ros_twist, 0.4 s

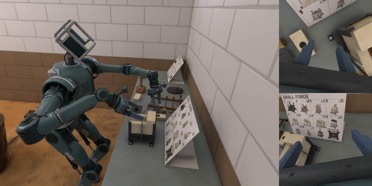R 486 -274 348, 79 30 -54, 36 -93 0, 110. L 587 104 194, 21 -19 -96, -67 -75 1, 49. Base. Camera 563 -1035 826, -8 89 -44, 99 10 2

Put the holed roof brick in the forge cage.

right_twist: {linear: {x: 0.000, y: 0.000, z: 0.000}, angular: {x: 0.00, y: 0.00, z: 0.00}}
right_gripper: {position: 0.110}
left_twist: {linear: {x: 0.018, y: 0.110, z: -0.093}, angular: {x: 0.20, y: 0.35, z: 1.02}}
left_gripper: {position: 0.047}
cmd_vel: {linear: {x: 0.000, y: 0.000}, angular: {z: 0.000}}
